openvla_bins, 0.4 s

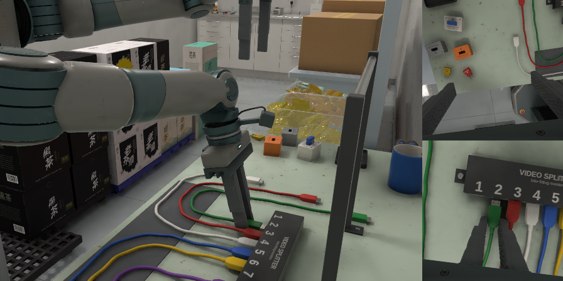R 64 156 763, 23 94 25, -41 33 -85, 19. L 102 -216 942, -1 93 36, -40 32 -86, 128. Camera 1256, 1 -93 -36

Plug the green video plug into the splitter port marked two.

132 129 126 128 128 128 0 128 128 128 128 128 128 255
